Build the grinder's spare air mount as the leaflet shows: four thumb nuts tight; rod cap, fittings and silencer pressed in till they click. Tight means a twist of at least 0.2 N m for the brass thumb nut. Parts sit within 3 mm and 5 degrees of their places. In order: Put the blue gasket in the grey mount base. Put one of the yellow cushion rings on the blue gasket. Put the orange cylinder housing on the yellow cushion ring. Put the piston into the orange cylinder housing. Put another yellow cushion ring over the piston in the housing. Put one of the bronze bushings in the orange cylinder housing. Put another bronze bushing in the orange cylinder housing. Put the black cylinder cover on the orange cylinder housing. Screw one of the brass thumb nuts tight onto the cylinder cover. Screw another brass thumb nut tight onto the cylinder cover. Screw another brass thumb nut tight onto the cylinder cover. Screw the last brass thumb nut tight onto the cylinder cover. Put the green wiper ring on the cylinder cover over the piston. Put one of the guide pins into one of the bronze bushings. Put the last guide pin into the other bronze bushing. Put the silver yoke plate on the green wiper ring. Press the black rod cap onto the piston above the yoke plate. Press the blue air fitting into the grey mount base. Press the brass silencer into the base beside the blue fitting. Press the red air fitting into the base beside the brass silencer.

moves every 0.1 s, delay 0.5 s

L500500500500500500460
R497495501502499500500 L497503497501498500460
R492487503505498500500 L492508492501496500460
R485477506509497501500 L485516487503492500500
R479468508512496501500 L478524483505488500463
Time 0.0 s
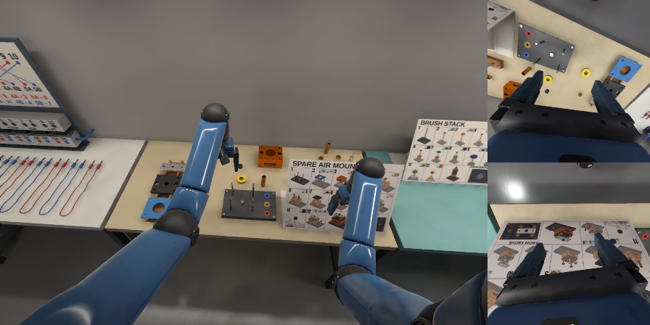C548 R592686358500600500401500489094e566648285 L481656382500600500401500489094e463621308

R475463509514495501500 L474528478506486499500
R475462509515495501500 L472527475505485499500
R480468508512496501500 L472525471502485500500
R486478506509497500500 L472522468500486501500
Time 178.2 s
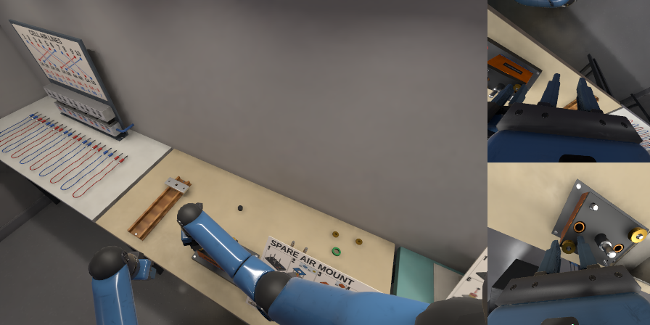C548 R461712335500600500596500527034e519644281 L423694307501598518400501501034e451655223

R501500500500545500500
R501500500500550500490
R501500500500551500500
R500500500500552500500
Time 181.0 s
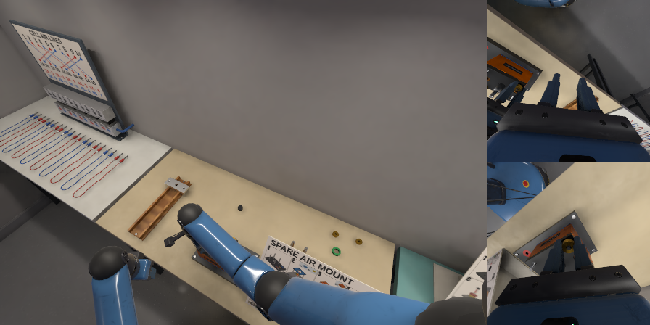C548 R461712335500600500446500584022e519644281 L423694307501598518400501501034e451655224

R500500501500523500500
R500500502501511500500
hold
hold
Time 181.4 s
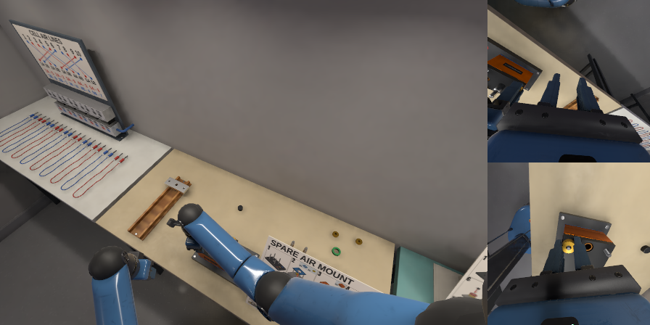C548 R461712335500600500521500598022e519644281 L423694307501598518400501501034e451655224

hold
hold
hold
hold
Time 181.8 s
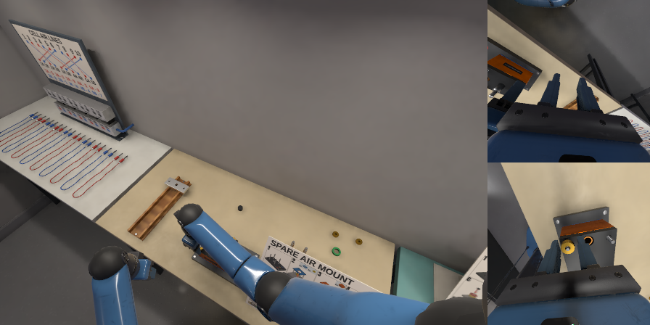C548 R461712335499600501549500587034e519644281 L423694307501598518400501501034e451655223

R500500500500492500500
R500500499500481500500
R500499499500467500500
R500499500500455499500
R500500500500450499500
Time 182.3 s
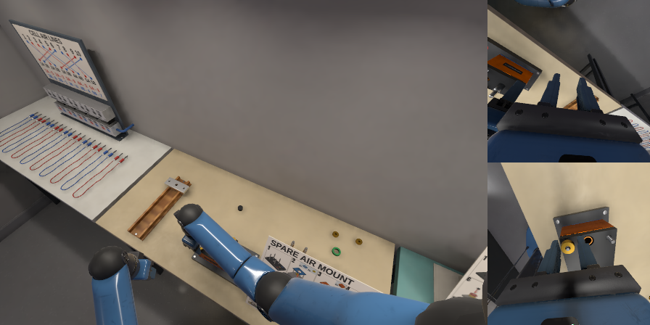C548 R461712335500600501549500587034e519644281 L423694307501598518400501501034e451655223

R500500500500449500500
R500500500499449500500
R501500500500448500500
R500499500500448500500
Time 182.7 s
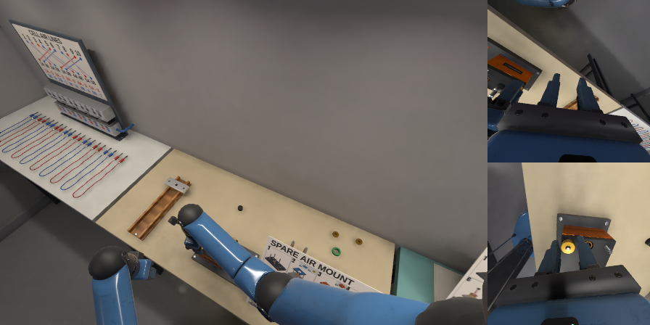C548 R461712335500600500513500599034e519644280 L423694307501598518400501501034e451655223

R500499500500449500500
R500499500500449500500
R501500500500449500500
R500500500500449500500
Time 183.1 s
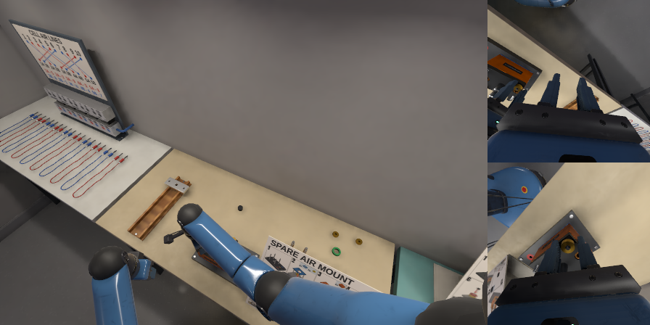C548 R461712335500600500439500579034e519644281 L423694307501598518400501501034e451655223

R500500500500449500500
R500500500500449500500
R500500500500449500500
R500500500500449500500
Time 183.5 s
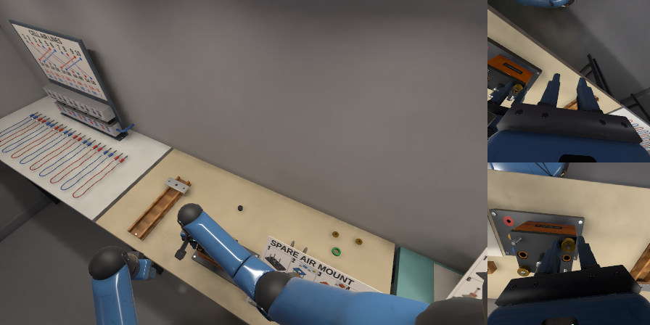C548 R461712335500600500401500512034e519644281 L423694307501598518400501501034e451655223

R500499499500449500500
R500499499500449500500
R500500500500448500500
R500500500500448500500
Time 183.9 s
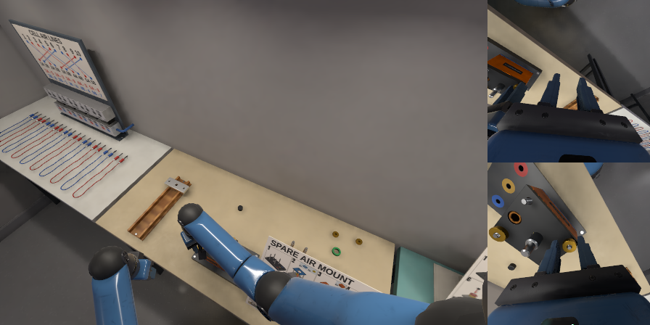C548 R461712335500600500421500439034e519644281 L423694307501598518400501501034e451655223

R500500500500449500500
R500500500501449500500
R500500500501449500500
R500500500500449500500
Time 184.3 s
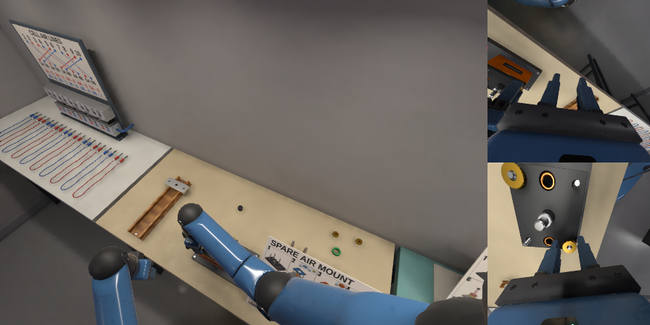C548 R461712335500600500488500401034e519644281 L423694307501598518400501501034e451655223

R500499500500449500500
R500499500500449500500
R501500500500448500500
R500500500500448500500
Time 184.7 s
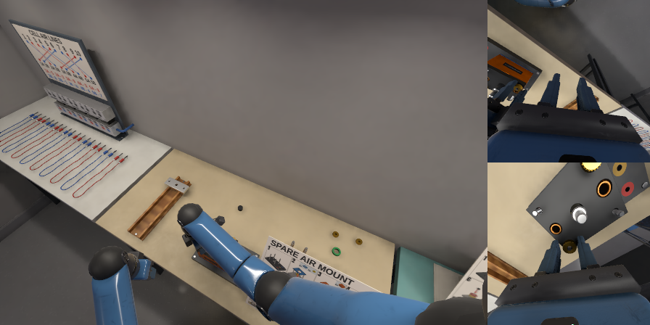C548 R461712335500600500562500422034e519644281 L424694307501598518400501501034e451655223

R500500500500451500483
R500499500500464500500
R500500500500479500500
R500500500500498500500
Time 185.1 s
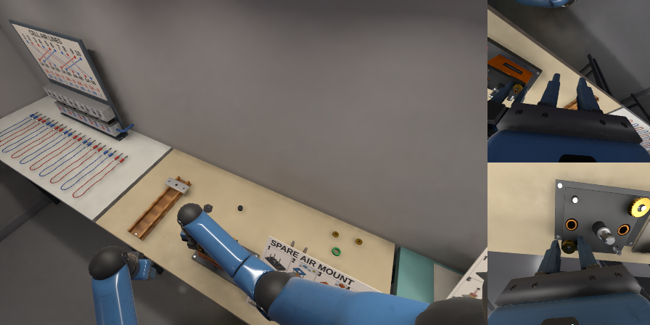C548 R461712335500600500599500488034e519644281 L423694307501598518400501501034e451655223

R501500500500515500500
R501500500500533500500
R501500500500548500500
R501500500500554500500
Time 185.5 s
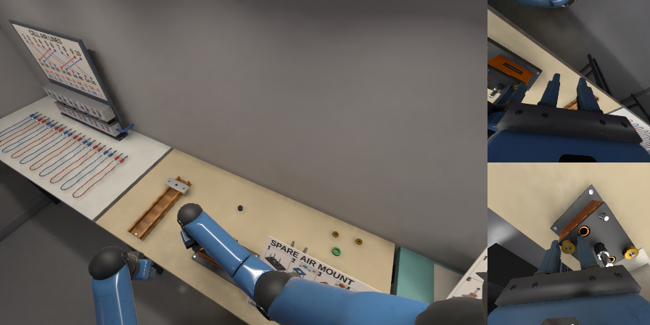C548 R461712335500600500587500549033e519644281 L423694307501598518400501501034e451655223

R501500500500554500490
R500500500500554500500
R500500500500554500500
R500500500500554500500
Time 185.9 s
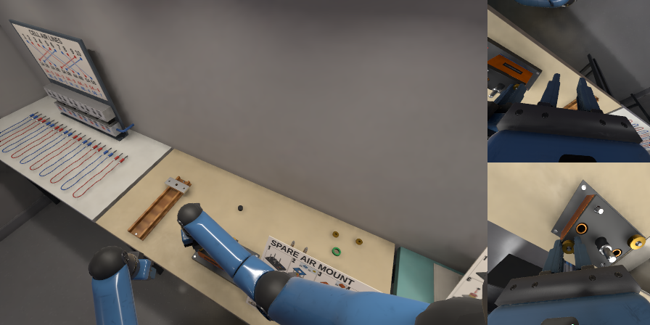C548 R461712335500600500598500518024e519644281 L424694307501598518400501501034e451655223

R499500500500553500500
R499500500500554500500
R499500501500552500500
R499500501500538500500
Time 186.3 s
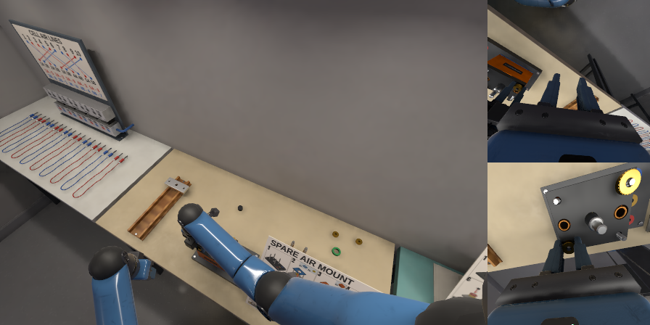C548 R461712335500600500580500440023e519644281 L423694307501598518400501501034e451655224

R499500501500523500500
R499500502500511500500
hold
hold
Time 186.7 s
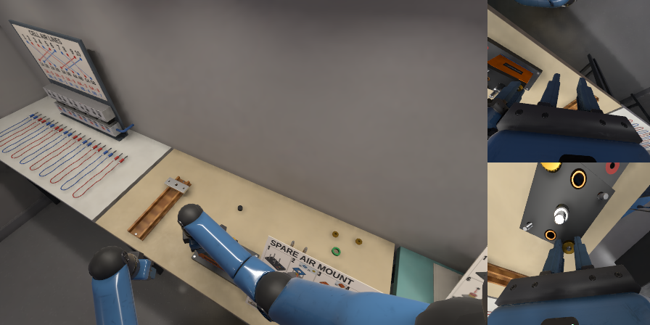C548 R461712335500600500510500401023e519644281 L423694307501598518400501501034e451655224

R499500502500522500500
R499500502500545500500
R499500502500552500500
R499500502500552500500
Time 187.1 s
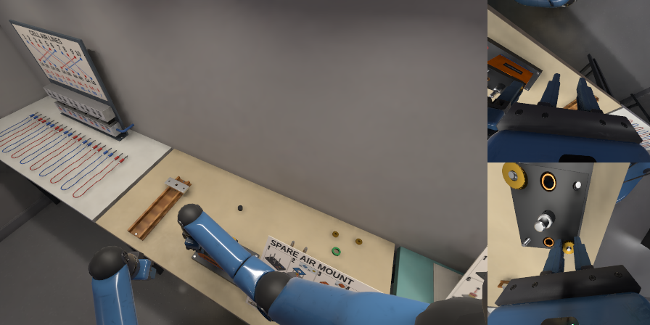C548 R461712335500600500480500402022e519644281 L423694307501598518400501501034e451655224

R499500502501553500500
R500500502501552500500
R500500500500495500500
R501500499499474500490
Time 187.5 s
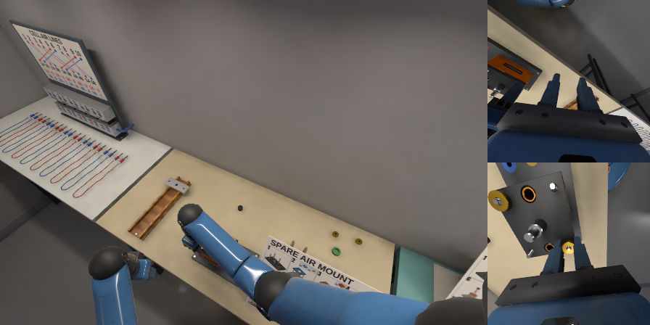C548 R461712335500600499441500419022e519644281 L423694307501598518400501501034e451655224

R501500499500490500490
hold
hold
R501500499500521500500
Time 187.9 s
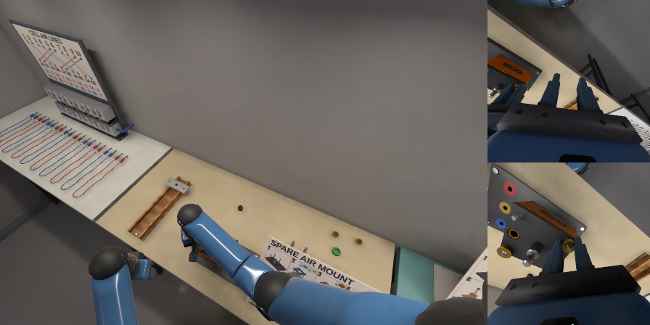C548 R461712335500600500404500472024e519644281 L424694307501598518400501501034e451655223

R500500499500537500500
R500500500500528500490
R500500501500511500490
R500500501500503500490
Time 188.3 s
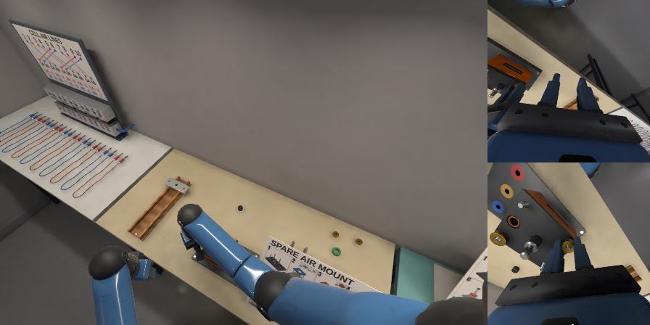C548 R461712335500600500412500452022e519644281 L424694307501598518400501501034e451655223

hold
hold
hold
hold
